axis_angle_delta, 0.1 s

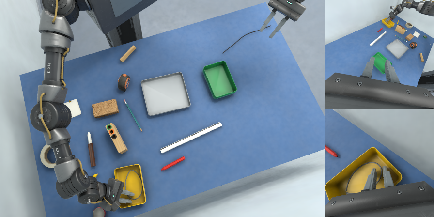R 719 -489 23, 53 36 -77, 57 -82 0, 18. L 559 278 307, 20 -76 -61, -97 -25 0, 30. Base. Camera 716 -309 1061, -20 15 -97, 61 80 0

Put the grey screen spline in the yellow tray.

right position: -0.5 -0.4 0.8
left position: 0.0 0.0 0.0
base: 0.0 0.0 0.0
